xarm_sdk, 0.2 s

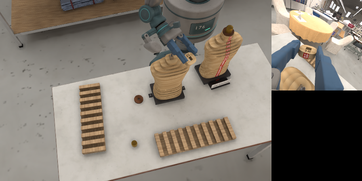R 480 -265 406, 86 34 -37, 40 -91 11, 50. Base. Camera 1026 -605 1283, -47 10 -88, 29 96 -5
arm.set_servo_cartesian([479.8, -265.4, 406.4, 163.2, -67.1, 39.5])
arm.set_gripper_position(471)
base.move(0.0, 0.0, 0.0)

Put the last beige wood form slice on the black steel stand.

arm.set_servo_cartesian([432.9, -296.5, 417.8, 157.4, -80.2, 31.9])
arm.set_gripper_position(379)
